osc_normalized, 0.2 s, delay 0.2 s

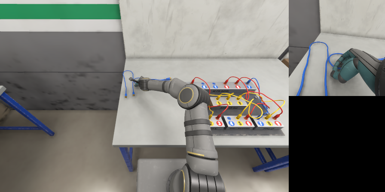R 676 215 -2, 25 53 -81, 91 -42 1, 0, tips 15 31 91, 16 43 92, 6 37 60. Base. Head 0 50. Camera 17 159 652, 64 0 -77, 0 -100 0

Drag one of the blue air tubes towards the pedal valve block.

[0.006, -0.026, 0.191, 0.000, 0.000, 0.000, 1.00, 0.001, -0.008, 0.000, -0.004, 0.007, 0.007, 0.000, 0.000, -0.010, 0.000, 0.000, 0.000, 0.000, 0.000]
